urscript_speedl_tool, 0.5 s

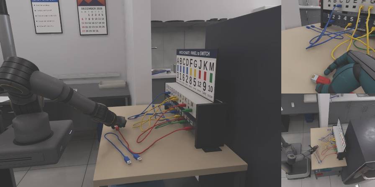R -127 377 876, -25 75 61, 93 1 38, 13, tips 13 21 104, 13 58 106, 5 36 62. Base. Camera 394, -1 23 97, 100 3 0

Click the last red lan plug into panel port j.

speedl(in_tool([-0.003, 0.000, 0.002, 0.01, 0.00, -0.02]), a=5)
rq_move(227)
set_thumb([0.000, 0.006, 0.000])
set_index([0.000, -0.010, -0.002])
set_middle([0.000, 0.000, 0.000])
set_base([0.000, 0.000, 0.000])
